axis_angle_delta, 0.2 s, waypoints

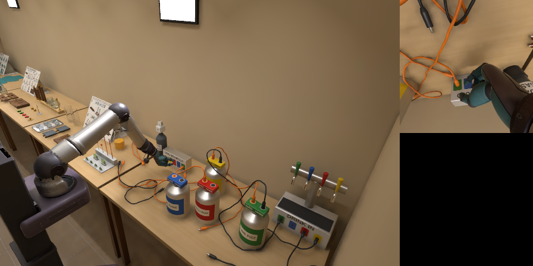R 706 -2 888, 71 -65 -27, 0 38 -93, 11, tips 15 29 124, 15 65 125, 7 43 74, -10 40 66, -21 39 60. Base. Camera -158 -921 1809, 68 54 -49, 63 -78 1

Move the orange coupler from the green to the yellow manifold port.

position: 1.7 -0.9 -4.2; rotation: -0.97 0.26 0.03 0.5; thumb: 0.0 0.0 0.0; index: 0.0 0.0 0.0; middle: 0.0 0.0 0.0; ring: 0.0 0.0 -0.1; little: 0.0 0.0 0.0
base: 0.0 0.0 0.0
